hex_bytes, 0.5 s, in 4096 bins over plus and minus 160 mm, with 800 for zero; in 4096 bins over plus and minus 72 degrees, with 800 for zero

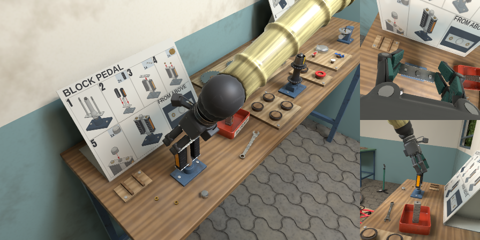R -23 524 524, -38 84 38, 70 0 71, 83. Camera 667, -4 66 75, 100 6 0

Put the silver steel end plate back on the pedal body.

7FA7FF7FB800800800245
